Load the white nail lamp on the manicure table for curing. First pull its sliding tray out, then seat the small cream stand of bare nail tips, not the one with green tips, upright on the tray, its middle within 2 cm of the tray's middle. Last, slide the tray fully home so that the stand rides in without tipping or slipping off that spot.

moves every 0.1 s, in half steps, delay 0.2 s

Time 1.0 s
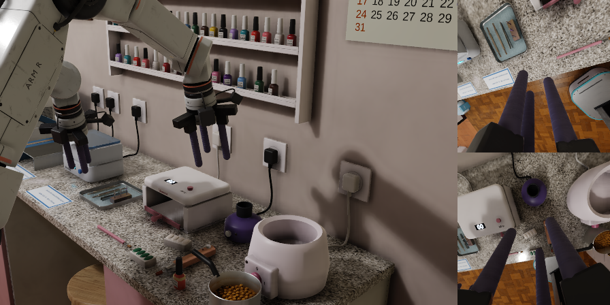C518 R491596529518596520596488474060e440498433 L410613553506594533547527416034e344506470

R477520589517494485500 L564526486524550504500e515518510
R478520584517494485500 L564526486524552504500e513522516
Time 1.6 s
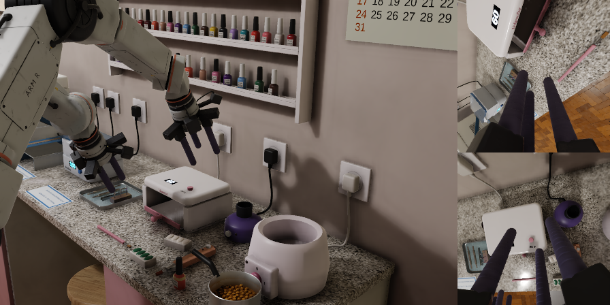C518 R484603558531587538595477477060e431509449 L431622548525584549493552415034e349511473

R482528572515494486500 L552530502522546503500e516540526
R483532563514496487500 L551532506520546502500e517544524
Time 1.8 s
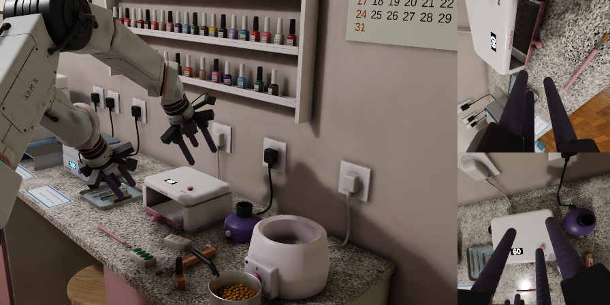C518 R482606567534584543594473478060e428514454 L438626548532580550477558422034e351514475

R488534545510498492500 L545532512520542502500e517546524
R489536529 L540532513519540504500e513550531
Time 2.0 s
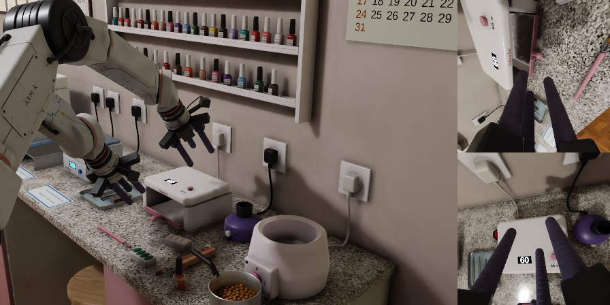C518 R481610574537580547593470478060e425520458 L444630548540577550463563432034e352519477

R494534515 L531528514515532503500e505550535
R495528507 L523524516510518500500e493550539
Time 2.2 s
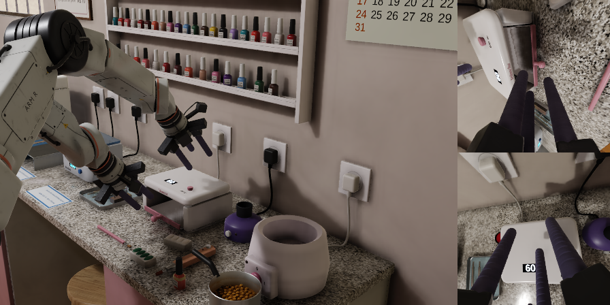C518 R480614578538579549593469478060e424524461 L449634550547574548452567443034e354523479

R497516501 L511514512506508499500e491540535
R497506498501500498500 L501504506
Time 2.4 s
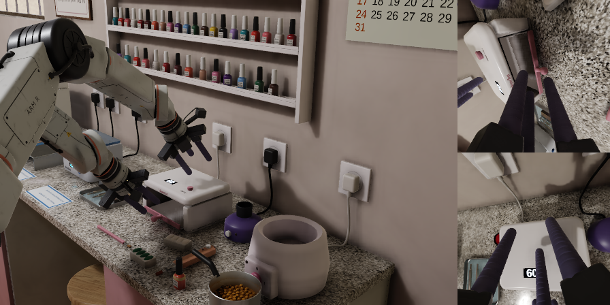C518 R480618579538578549593469478060e424527462 L452637551550572547448569450034e354528483

hold
hold
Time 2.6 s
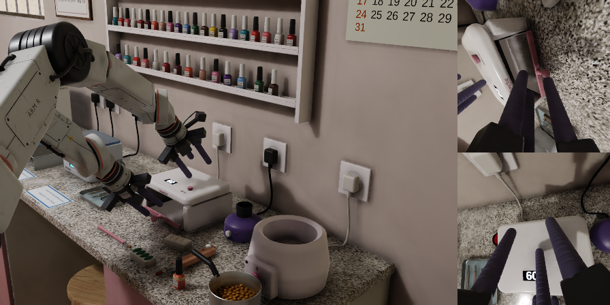C518 R479619579538578549592469478060e424527463 L453638553551572547447569451034e353530485

hold
hold
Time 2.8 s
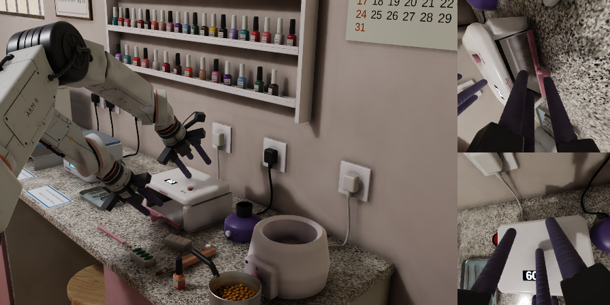C518 R479619579538578549592469478060e423527463 L452638552551572547447569451034e353530485

hold
R498494496 L493498495
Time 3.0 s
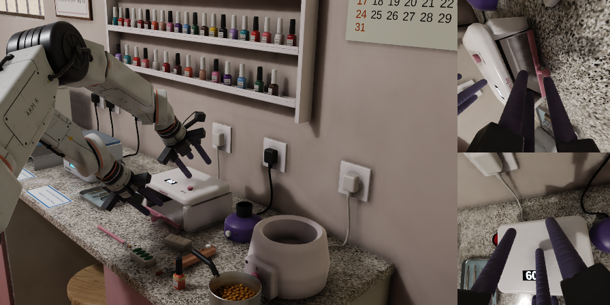C518 R479619579538578549592469478060e423527463 L453638552551572547447569451034e353530485

hold
hold
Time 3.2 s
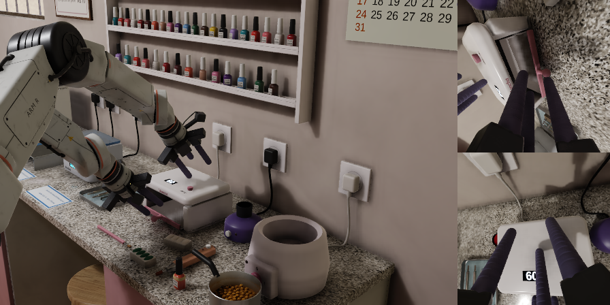C518 R479619579538578549592469478060e423527463 L452638552551572547447569451034e353529485

hold
R498498499 L497498498
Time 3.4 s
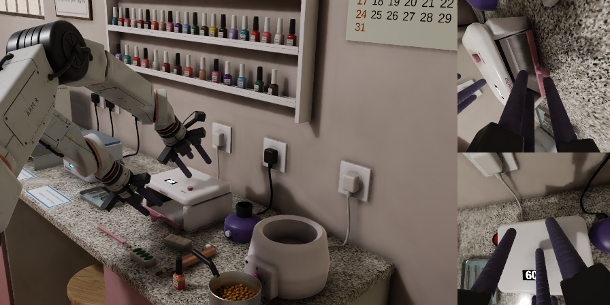C518 R479618579538578549592469478060e423527463 L452638552551572547447569451034e353529485

R498500499500498500500 L497500498
R498514499500488500500 L502508501e492526522
R497528498500480500500 L507520505e486544534
